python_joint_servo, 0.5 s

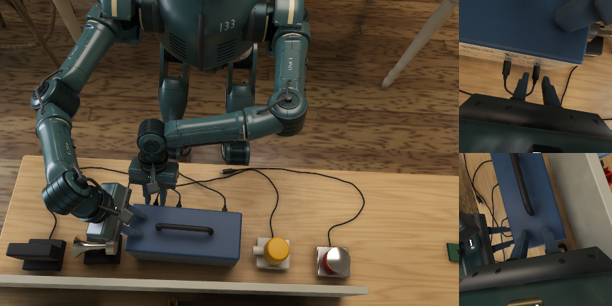R joints 85 21 -57 58 -89 95 -49, 601 -99 155, 4 47 -88, 100 -8 0, 29. L joints 99 0 -97 81 -105 80 80, 518 -84 73, 43 -2 -90, -5 -100 0, 27. Torso joints 245. Base. Camera 767 66 959, -41 3 -91, -6 100 6
right.servo_j([1.484, 0.364, -0.991, 1.005, -1.557, 1.666, -0.854])
right.gripper.move(0.029)
left.servo_j([1.724, 0.004, -1.693, 1.409, -1.835, 1.390, 1.398])
left.gripper.move(0.027)
torso.move(0.245)
base.move(0.000, 0.000, 0.000)

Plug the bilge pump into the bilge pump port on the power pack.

right.servo_j([1.464, 0.359, -1.002, 1.007, -1.564, 1.654, -0.856])
right.gripper.move(0.030)
left.servo_j([1.764, 0.206, -1.628, 1.672, -1.779, 1.335, 1.123])
left.gripper.move(0.030)
torso.move(0.244)
